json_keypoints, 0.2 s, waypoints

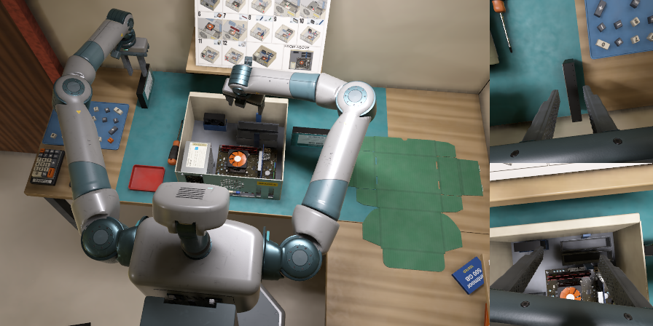R 651 -52 1065, 28 -1 -96, -24 -97 -6, 96. L 794 367 1025, 0 0 -100, 0 100 0, 42. Base. Camera -242 -151 2401, 45 5 -89, 10 -100 -1
{"right": {"points": [617.6, -50.8, 1180.5, 665.0, 4.7, 1068.9, 637.5, -108.0, 1061.7]}, "left": {"points": [794.3, 367.3, 1145.2, 794.5, 398.1, 1025.1, 794.4, 336.3, 1025.2]}, "base": [0.0, 0.0, 0.000]}

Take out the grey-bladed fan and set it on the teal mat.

{"right": {"points": [643.6, 55.4, 1167.2, 684.7, 114.0, 1054.7, 683.5, -2.2, 1053.8]}, "left": {"points": [794.1, 366.8, 1145.2, 794.2, 397.7, 1025.2, 794.1, 335.9, 1025.2]}, "base": [-0.5, 0.0, -0.001]}
